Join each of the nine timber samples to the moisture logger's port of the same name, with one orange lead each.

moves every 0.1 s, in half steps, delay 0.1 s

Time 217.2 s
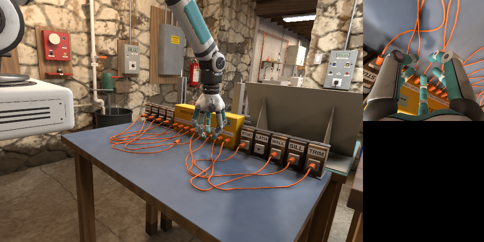C514 R529556441504600505446498584044t500470646i529491647m518524647r482524647l471491646e468426388

R405500572497492505500
R413500566497492505500
R435500550
R457498533500498502500
R480498514500498502500
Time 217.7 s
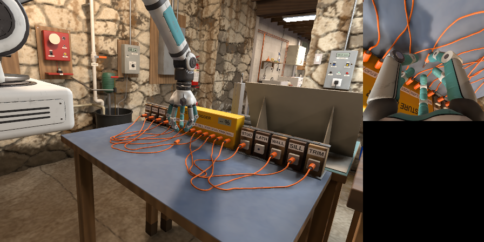C514 R505557459501600500441500581044t500470646i529491647m518524647r482524647l471491646e458426398

R493498503
hold
hold
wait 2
R503498495
hold
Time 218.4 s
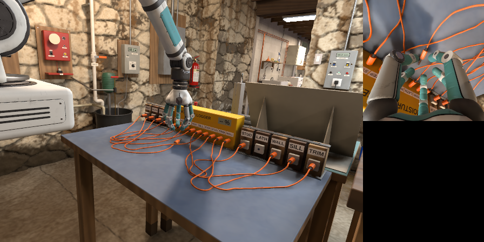C514 R503557461500600500441500581044t500470646i529491647m518524647r482524647l471491646e457427399

hold
hold
R498510500508500500500
R498524500518502500500
R496538499529502501500
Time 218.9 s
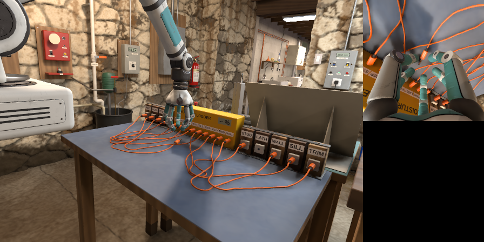C514 R503558461500600502441498581044t500470646i529491647m518524647r482524647l471491646e458427399

R496544501535502500500
R496538499533504500500
R499528498527504500500
R501520496516502500500
R501518496
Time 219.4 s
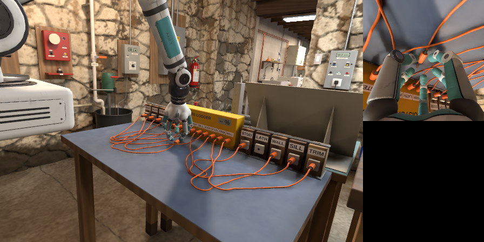C514 R502568462500596528443477579044t500470646i529491647m518524647r482524647l471491646e461427396

R500512498
R500508498
R499502496
R496500491498500500500
R493500488490500500500
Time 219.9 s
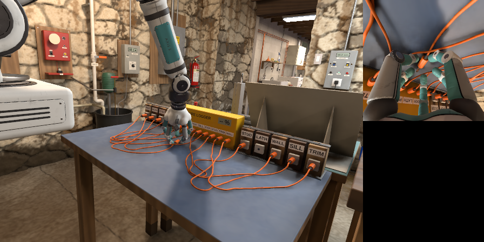C514 R502571462501595531443475578044t500470646i529491647m518524647r482524647l471491646e463429397

R491502486482500500500
R493504486475500500500
R493504484471500501500
R493504484471500501500
R495504486475500500500
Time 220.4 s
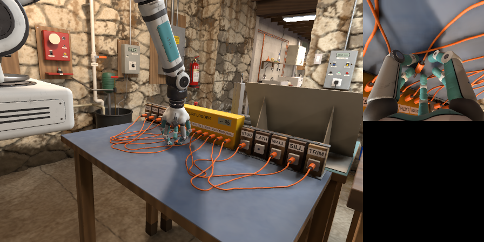C514 R500572458500599514443489581044t500470646i528491647m518524647r482524647l471491646e461430400

R496504489484500500500
R496502491492500500500t500501500i499500500m499499500r501498500l501500500
R497502493t500504500i496501500m497496500r503496500l504501500
Rt500508500i493502500m495493500r505493500l508502500
Rt500510500i490503500m494491500r506491500l510503500
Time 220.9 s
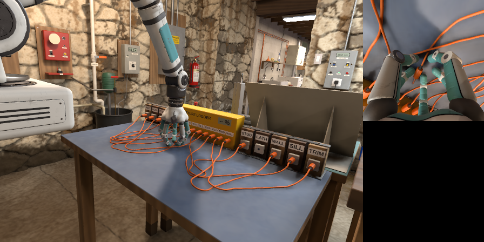C514 R499573456500600501443500582041t500472646i527491646m517523646r483523647l472491646e460432402

Rt500511500i489504500m493490500r507490500l511504500
Rt500509500i491503500l501501500
Rt500503498i494502497m496495497r504493496l507504496
Rt500506496i489503494m494492494r507488493l514506493
Rt500506497m495493495r507488494
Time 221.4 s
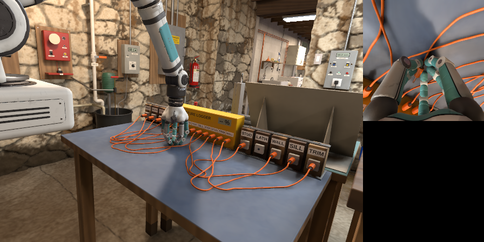C514 R500573456500600501443499582017t500485646i516495647m509512646r490517648l479491647e460432402

hold
hold
Rl511506495
hold
R499498496
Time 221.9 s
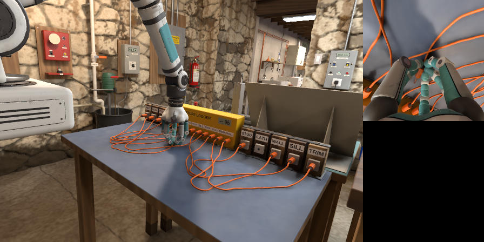C514 R500573456500600501443500582010t500486645i514496646m506508643r495515646l482492647e460432402

R499484496
R499464498
R500430498500504500500
R503406497500508500500
R513406487500518500500
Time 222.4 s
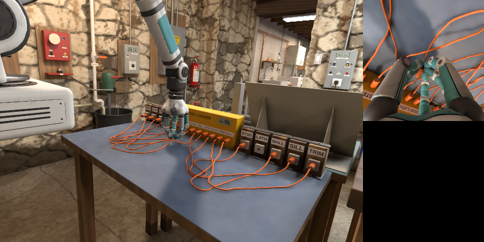C514 R499563456500600500445500583010t500486646i514496646m506507643r495515646l483492647e458428400

R529426474500530502500
R552460455500538502500
R572490439500542500500
R584510429500542500500
R589516426500542500500
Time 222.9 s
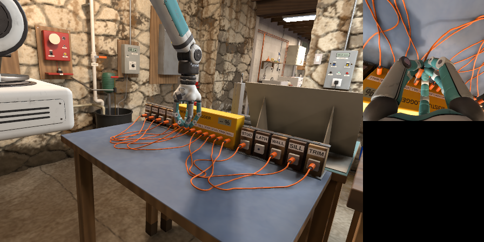C514 R512551445500600501473499596010t500486646i514496646m506507643r495515646l483492647e459420390

R590518424500544500500
R590518424500544500500
R590518423500544500500
R590518424498542500500
R590518424499542498500
